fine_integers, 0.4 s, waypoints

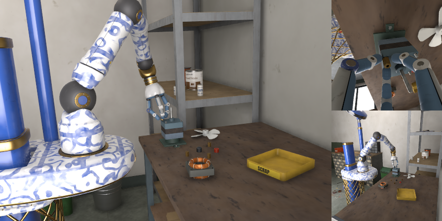R 390 285 117, 21 -21 -96, 82 -50 29, 22, tips 0 -19 146, 17 9 147, -16 9 146. Base. Camera 117 -959 420, 22 95 -21, 97 -24 -5
39005,28519,11742,24943,13803,1189,2163,0,-1868,14631,1679,925,14701,-1623,906,14619,0,0,0

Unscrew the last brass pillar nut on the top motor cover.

39016,28477,11808,26910,9693,1902,2136,0,-1877,14631,1687,923,14748,-1567,911,14622,-2,-2,0
